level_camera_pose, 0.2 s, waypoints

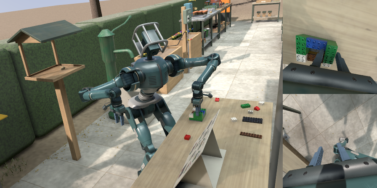R -222 780 1464, 1 100 -1, -68 1 74, 46. L 323 852 1634, 0 100 1, -44 1 -90, 39. Base. Camera 917, -4 38 93, 99 10 0
R444695616501600499432501574046 L581713659500600501456501410039 B500500500

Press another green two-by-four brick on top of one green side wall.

R445695616501600500432501573046 L581713659500600501456501410042
